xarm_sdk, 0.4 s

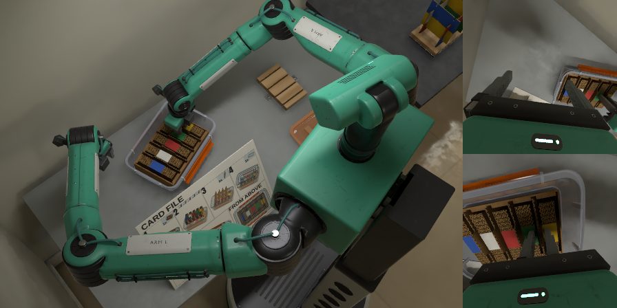R 588 -26 82, 0 1 -100, 13 -99 -1, 20. L 647 276 200, -1 0 -100, 14 -99 0, 110. Base. Camera -10 584 1749, 22 -35 -91, -80 -60 3
right.set_servo_cartesian([588.1, -25.5, 82.2, -179.5, 0.1, 7.3])
right.set_gripper_position(153)
left.set_servo_cartesian([647.2, 275.5, 200.2, 179.9, 0.3, 8.2])
left.set_gripper_position(847)
base.move(0.0, 0.0, 0.0)

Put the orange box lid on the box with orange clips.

right.set_servo_cartesian([579.5, -38.0, 120.2, -179.6, 0.2, 9.0])
left.set_servo_cartesian([647.2, 275.7, 200.1, 179.9, 0.3, 8.2])
base.move(0.0, 0.1, 0.0)
